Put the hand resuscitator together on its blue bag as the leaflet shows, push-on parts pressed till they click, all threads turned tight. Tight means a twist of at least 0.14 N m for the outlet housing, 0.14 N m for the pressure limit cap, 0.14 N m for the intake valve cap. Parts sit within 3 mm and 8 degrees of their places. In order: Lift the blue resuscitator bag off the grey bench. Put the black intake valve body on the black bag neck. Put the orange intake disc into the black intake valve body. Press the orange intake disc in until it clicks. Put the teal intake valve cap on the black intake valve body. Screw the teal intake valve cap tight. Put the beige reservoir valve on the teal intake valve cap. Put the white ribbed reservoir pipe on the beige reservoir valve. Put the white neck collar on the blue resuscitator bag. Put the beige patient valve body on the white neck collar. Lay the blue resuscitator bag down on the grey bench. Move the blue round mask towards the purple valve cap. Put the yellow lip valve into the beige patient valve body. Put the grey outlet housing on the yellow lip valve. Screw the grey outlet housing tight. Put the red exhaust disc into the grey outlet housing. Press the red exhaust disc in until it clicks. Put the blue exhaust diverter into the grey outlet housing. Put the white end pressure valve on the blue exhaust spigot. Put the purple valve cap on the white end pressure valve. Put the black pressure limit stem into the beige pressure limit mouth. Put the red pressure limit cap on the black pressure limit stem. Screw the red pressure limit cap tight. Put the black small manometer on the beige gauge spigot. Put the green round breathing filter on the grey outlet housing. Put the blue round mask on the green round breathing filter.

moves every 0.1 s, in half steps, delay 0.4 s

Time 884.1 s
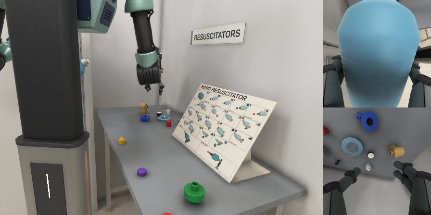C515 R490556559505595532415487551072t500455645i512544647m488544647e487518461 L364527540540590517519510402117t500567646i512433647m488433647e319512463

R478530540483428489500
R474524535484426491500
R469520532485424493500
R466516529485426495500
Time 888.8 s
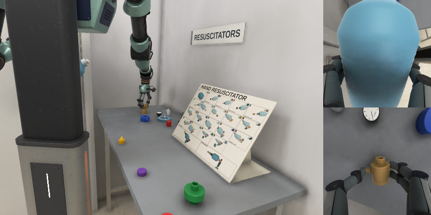C515 R474584582499600500447500415045t500470644i512532646m488532646e473496508 L364527540540590517519510402117t500567646i512433647m488433647e319512463

R501482496m500477494
R502462495t500526491
R506442492502500499500i500477494
R514432485504502501500
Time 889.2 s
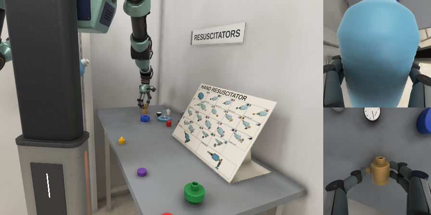C515 R474584583499600500447500415046t500470645i512532646m488532646e473495509 L364527540540590517519510402117t500567646i512433647m488433647e319512463

R527442467508504499500
R539460448513504500500
R543472430516502498500
R541472418518500498500
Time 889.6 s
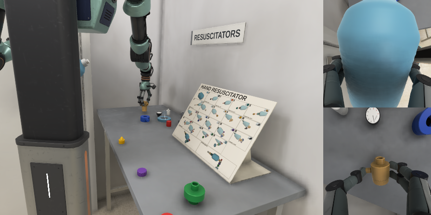C515 R475578582500600500447500415046t500469645i512532647m488532646e473499505 L364527540540590517519510402117t500567646i512433647m488433647e319512463

R532466410520498497500
R523456403520496497500
R511446399518492496500
R501436394518488496500
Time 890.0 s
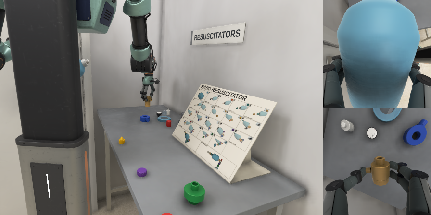C515 R481569573500600509445508417046t500469645i512532647m488532646e477511488 L364527540540590517519510402117t500567646i512433647m488433647e319512463

R493436403516488497500
R490446423512490498500
R491462450506492500500
hold
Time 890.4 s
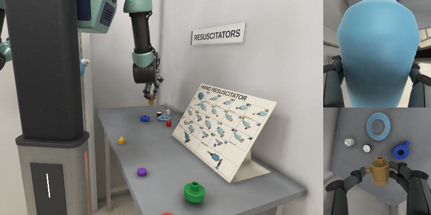C515 R486561555502597523448520417046t500469645i512532647m488532646e483519463 L364527540540590517519510402117t500567646i512433647m488433647e319512463

R499494496
hold
hold
hold
